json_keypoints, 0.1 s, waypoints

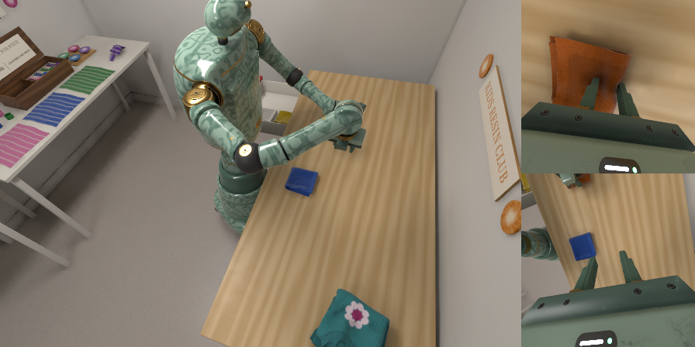R 549 -195 1155, 3 34 -94, 100 -8 1, 40. L 482 179 820, 14 15 -98, -6 -99 -16, 33. Base. Camera 562 -883 1894, -27 54 -80, 94 34 -8
{"right": {"points": [544.6, -236.4, 1268.0, 518.4, -193.1, 1155.1, 578.7, -197.7, 1155.6]}, "left": {"points": [464.9, 160.6, 937.3, 480.2, 152.9, 815.7, 483.3, 204.8, 824.2]}, "base": [0.0, 0.0, 0.000]}

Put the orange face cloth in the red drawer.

{"right": {"points": [545.7, -234.3, 1268.0, 519.4, -191.9, 1154.7, 579.6, -197.1, 1154.9]}, "left": {"points": [466.4, 165.1, 935.4, 481.0, 161.0, 814.5, 483.2, 202.7, 820.8]}, "base": [-0.1, -0.8, 0.000]}
